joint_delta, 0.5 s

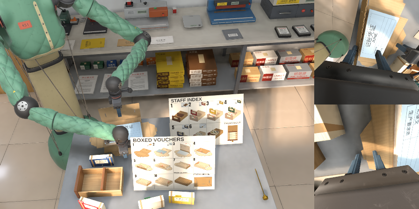R joints 56 3 -77 52 -117 79 162, 848 128 19, -11 5 -99, -90 41 13, 36. L joints 34 44 -53 112 -128 95 118, 662 215 158, 3 -1 -100, 91 -42 4, 55. Torso joints 912. Base. Camera 1770 -182 1372, -60 36 -72, 56 83 -5

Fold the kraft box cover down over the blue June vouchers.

R501499503496506503494500 L457481519472363287485499 B500500500
